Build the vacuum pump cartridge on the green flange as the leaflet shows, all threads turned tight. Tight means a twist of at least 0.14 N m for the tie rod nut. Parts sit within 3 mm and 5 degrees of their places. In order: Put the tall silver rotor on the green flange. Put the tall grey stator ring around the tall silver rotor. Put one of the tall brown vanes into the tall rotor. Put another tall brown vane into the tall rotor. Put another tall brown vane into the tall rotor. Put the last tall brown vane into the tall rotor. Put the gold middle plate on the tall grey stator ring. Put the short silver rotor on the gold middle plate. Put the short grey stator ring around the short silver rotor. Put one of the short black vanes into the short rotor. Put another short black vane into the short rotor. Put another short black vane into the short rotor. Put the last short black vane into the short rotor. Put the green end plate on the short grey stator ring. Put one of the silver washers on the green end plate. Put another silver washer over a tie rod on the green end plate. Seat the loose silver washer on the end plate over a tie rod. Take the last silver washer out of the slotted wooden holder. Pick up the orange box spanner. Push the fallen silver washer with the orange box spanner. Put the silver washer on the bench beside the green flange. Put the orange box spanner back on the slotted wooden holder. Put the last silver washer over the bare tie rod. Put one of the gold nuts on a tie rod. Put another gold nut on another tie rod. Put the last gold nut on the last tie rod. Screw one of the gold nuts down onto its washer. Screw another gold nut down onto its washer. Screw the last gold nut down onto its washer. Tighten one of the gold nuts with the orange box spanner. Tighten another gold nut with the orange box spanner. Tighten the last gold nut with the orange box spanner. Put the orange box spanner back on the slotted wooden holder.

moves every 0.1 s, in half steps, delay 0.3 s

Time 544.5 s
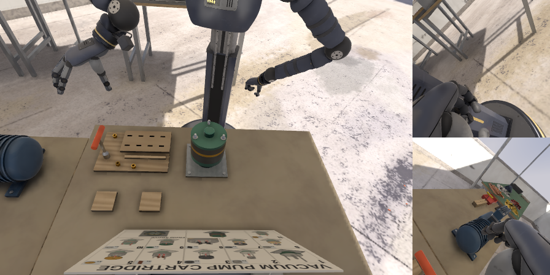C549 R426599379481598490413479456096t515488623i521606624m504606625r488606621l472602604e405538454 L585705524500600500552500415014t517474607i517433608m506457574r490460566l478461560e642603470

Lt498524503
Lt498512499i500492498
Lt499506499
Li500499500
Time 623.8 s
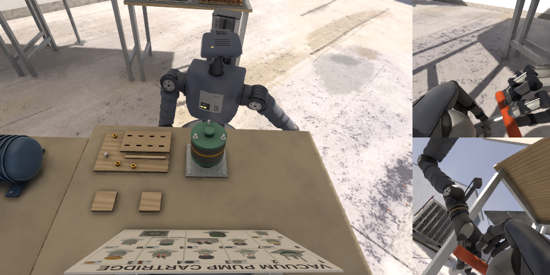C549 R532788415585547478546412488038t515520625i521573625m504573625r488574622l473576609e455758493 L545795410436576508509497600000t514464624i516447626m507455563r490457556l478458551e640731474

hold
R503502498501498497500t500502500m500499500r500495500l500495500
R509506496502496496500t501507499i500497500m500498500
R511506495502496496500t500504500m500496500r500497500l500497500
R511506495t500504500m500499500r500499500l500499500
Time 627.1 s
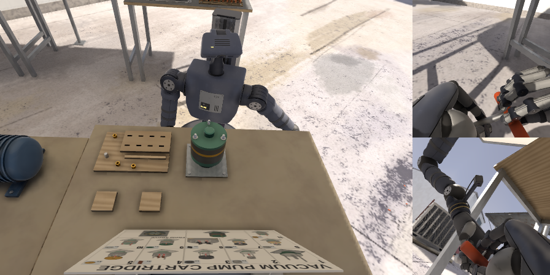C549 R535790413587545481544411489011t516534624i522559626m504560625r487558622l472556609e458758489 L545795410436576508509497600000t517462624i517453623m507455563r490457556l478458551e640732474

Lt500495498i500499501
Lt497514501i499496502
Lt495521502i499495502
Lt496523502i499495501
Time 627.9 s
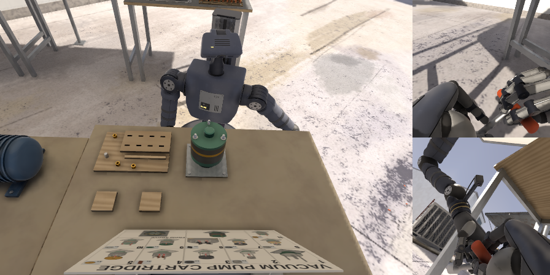C549 R535790414587546481544411489000t516542622i521552623m505556624r488554621l472556609e458758489 L545795410436576508509497600019t512484626i516446626m507455563r490457556l478458551e640732474

Rt500496502i500500501m499499501r500498501l500498500 Lt499505499i502495501
Rt500499502i500498501m499497501r500496500 Li502498500
Rt500500502m500496501 Li502501500
Rt500503501i500497500m500495500 Li502502499
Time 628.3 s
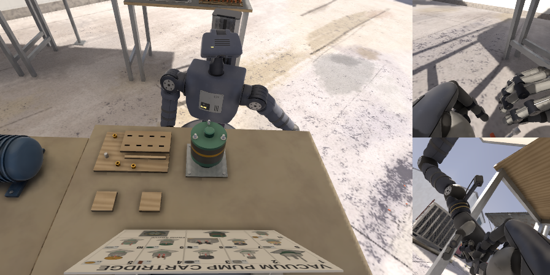C549 R535790414587546481544411489000t515541623i521553625m504557625r488555622l472554609e458758489 L545795410436576508509497600041t508504624i518441627m506455563r490457556l478458551e640731474

Rt500503499i500497499m500498499 Li502503499
Rt501511496i499493497m500497498 Li501502499
Rt501514495i499492497m500497499 Li500503499
Rt501504499i500497499m500499500
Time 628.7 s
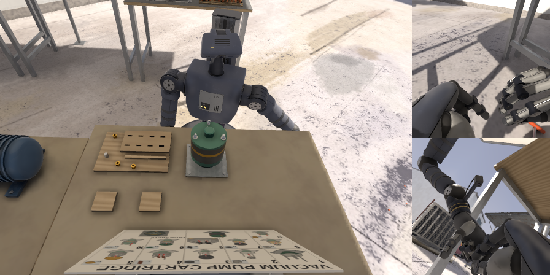C549 R535790413587546481544411489000t515540625i521551626m504552625r488551621l472553609e458758489 L545795410436576508509497600042t508506624i521443627m506455563r490457556l478458551e640732474

hold
Rt501501500i500499500
Rt500490502i500513503m501495495r500496497l501499500
Rt500476504i499532503m502487475r502486483l506491493
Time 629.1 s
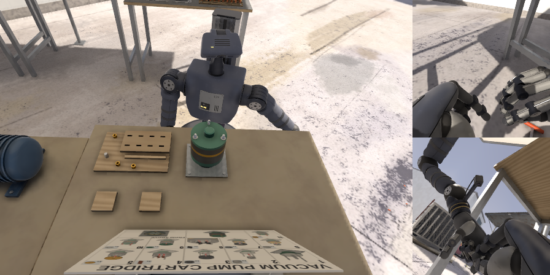C549 R535790413587546481544411489000t515542624i522552626m504551625r488551621l472553609e458758489 L545795410436576508509497600040t508506624i521446626m506455563r490457556l478458551e640732474

Rt499461502i496545499m502490459r503484462l510482475
Rt501459498i495536497m501498462r502494454l507486459
Rt501471496i495520496r500504466l501496463
Rt501483496i497512496l499503479
Rt500492498m500502497l499502493
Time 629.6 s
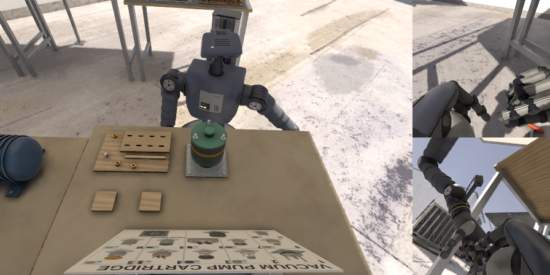C549 R535790413587546481544411489036t514512628i519588628m506538590r490534591l480538592e458758489 L545795410436576508509497600040t508506624i521446626m506455563r490457556l478458551e640732474

Rm500502497r500500498l500500498
Rm500502497r500500499l500500498
R494500499501502502500 L504502502499502496500t507495501i496499500m500502512r500503510l501503509
R481500496504504507500 L518510512494510485500i495498500
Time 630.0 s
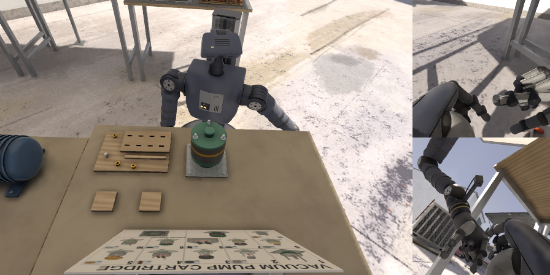C549 R535790414587546481544411489071t515488623i515606624m506543576r490540567l479538562e458758489 L545795410436576508509497600040t508506624i521446626m506455563r490457556l478458551e640732474

R465500495509508513500l500501499 L533518524489520473500t505495500
R451502492511512517500 L546528536488528465500t501496500
R440508490513514520500 L558536543485534457500t500496500r500500501
R433514487516516523500e437486518 L568538546483538454500t501494500
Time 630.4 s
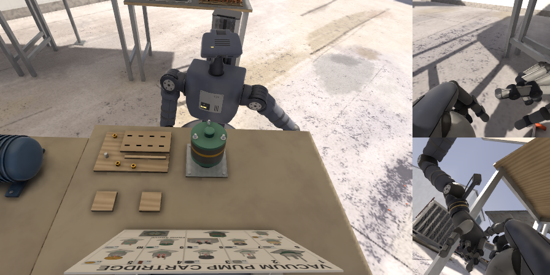C549 R532790413585549480547413485072t515488623i515606623m506544574r490540566l479538561e454758491 L548796412443581509514499599035t514501625i517444626m507457573r490460565l479461559e643729473

R429520488517518525500 L573536550483542454500
R429526488518518526500 L574534552485546452500t500494500
R430530489518518526500 L575532550486548454500t500493500
R432536488516516528500 L574528549487548456500t500492500
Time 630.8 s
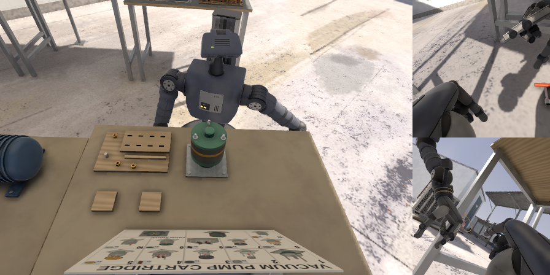C549 R518793410573565478558424470072t515488623i515606623m506544574r490540566l479539560e442755496 L563805421475596509540501592030t515495624i516444626m506457574r490460566l479461560e649719471

R434542489515516526500 L575524550487548456500t500492500
R437546489517518525500 L574520549488550457500t500492500
R439550493518518526500 L573518547492552460500t500493500
R443554490516518528500e465478480 L570514547493554461500t500493500
